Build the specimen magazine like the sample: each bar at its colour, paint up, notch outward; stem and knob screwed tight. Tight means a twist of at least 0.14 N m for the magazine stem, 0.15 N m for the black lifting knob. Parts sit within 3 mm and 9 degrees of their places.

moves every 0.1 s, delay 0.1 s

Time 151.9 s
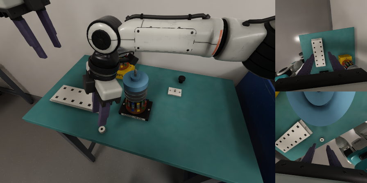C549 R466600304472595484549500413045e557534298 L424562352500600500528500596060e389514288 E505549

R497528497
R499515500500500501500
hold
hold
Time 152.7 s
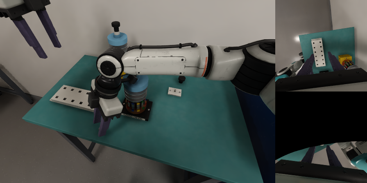C549 R464611303470594483549500413045e557539298 L424562352500600500528500596060e389514288 E505549

R500510500500500500500
R500507500
hold
hold
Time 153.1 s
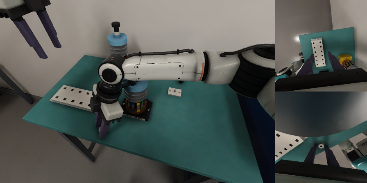C549 R464615302470594483549500413035e557541298 L424563352500600500528500596060e389514288 E505549

R500500500500500500464
hold
hold
hold
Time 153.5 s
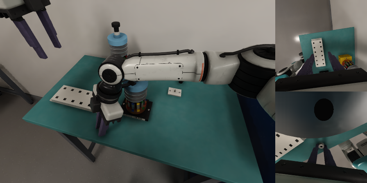C549 R464615302470594483549500413022e557541298 L424563352500600500528500596060e389514288 E505549

R500498500
R500492500
R500485500
R500482500
R500483500
